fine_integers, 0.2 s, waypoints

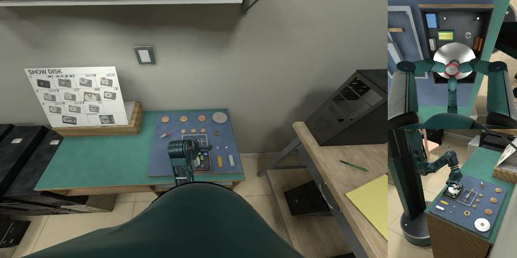R 390 64 909, 1 0 -100, -94 35 -1, 28, tips 0 -23 136, 19 11 136, -19 11 136. Base. Head 7 54. Camera 102 9 1576, 58 7 -81, 12 -99 0
38987,6361,90869,-17917,25754,-50,2794,0,-2317,13616,1883,1087,13621,-1896,1095,13638,0,0,0,1218,9431

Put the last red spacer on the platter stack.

38509,6100,90763,-18062,25703,-92,2411,0,-2229,13559,1783,887,13521,-1699,896,13526,-6,0,-5,1216,9430
